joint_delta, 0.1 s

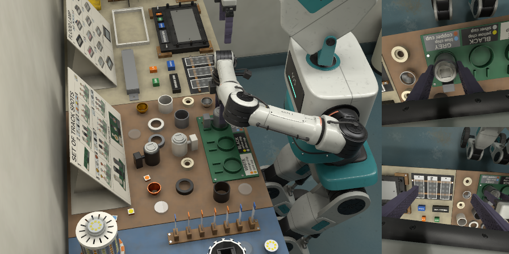R joints 147 78 -111 117 -63 115 -137, 310 -370 268, 0 0 -100, 0 100 0, 128. L joints 103 -11 -103 85 -75 76 -83, 350 -131 63, 0 0 -100, -8 100 0, 54. Torso joints 279. Base. Camera 571 1162 1422, -6 -67 -74, -100 9 0

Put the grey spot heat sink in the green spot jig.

R500500500500500500500500 L499500499500500499503511
